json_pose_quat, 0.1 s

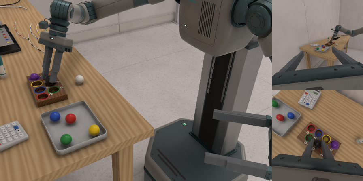R 679 -198 52, 40 19 -90, 43 -90 0, 33. L 471 442 172, 62 -78 -7, -78 -62 8, 128. Camera 868 734 608, -44 -70 -57, -85 53 1
{"right": {"position": [0.679, -0.198, 0.052], "rotation": [0.050, -0.949, -0.215, -0.224], "gripper": 0.033}, "left": {"position": [0.471, 0.442, 0.172], "rotation": [0.323, 0.671, -0.291, 0.601], "gripper": 0.128}}

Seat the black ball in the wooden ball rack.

{"right": {"position": [0.679, -0.198, 0.042], "rotation": [0.050, -0.950, -0.210, -0.225], "gripper": 0.024}, "left": {"position": [0.470, 0.441, 0.172], "rotation": [0.322, 0.671, -0.292, 0.601]}}
